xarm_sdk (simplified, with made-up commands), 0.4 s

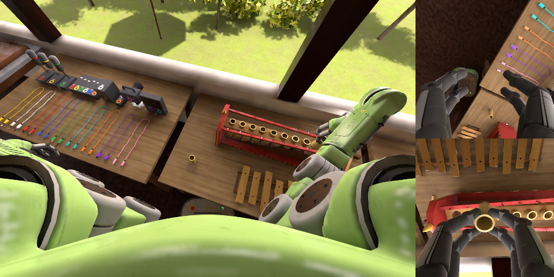R 399 -527 321, -1 1 -100, 33 94 0, 12, tips 19 -14 145, 18 14 146, -18 14 145, -18 -14 146. L 260 599 387, 0 0 -100, 99 15 0, 64, tips 18 40 147, 18 -39 146, -18 -39 146, -18 40 146. Base. Head 0 63. Camera 95 0 929, 45 0 -89, 0 -100 0
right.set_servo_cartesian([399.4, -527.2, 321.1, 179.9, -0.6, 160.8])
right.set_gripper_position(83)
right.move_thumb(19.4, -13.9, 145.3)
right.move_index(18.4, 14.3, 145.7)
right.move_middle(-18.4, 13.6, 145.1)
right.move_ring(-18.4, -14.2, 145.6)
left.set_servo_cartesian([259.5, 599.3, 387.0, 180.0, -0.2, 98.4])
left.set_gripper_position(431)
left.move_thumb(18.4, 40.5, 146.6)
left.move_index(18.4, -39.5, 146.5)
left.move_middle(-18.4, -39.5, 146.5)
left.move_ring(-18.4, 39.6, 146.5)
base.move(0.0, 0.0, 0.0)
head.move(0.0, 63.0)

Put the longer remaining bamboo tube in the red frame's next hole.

right.set_servo_cartesian([377.7, -581.1, 310.8, 180.4, -0.4, 160.8])
right.set_gripper_position(0)
right.move_thumb(18.3, 5.6, 135.8)
right.move_index(19.4, -17.6, 127.7)
right.move_middle(-17.4, -14.4, 130.1)
right.move_ring(-17.4, 16.8, 128.6)
left.set_servo_cartesian([259.7, 598.7, 387.3, 180.0, -0.3, 98.4])
left.set_gripper_position(432)
left.move_thumb(18.4, 40.9, 146.8)
left.move_index(18.4, -39.5, 146.9)
left.move_middle(-18.4, -39.5, 146.9)
left.move_ring(-18.4, 39.6, 146.9)
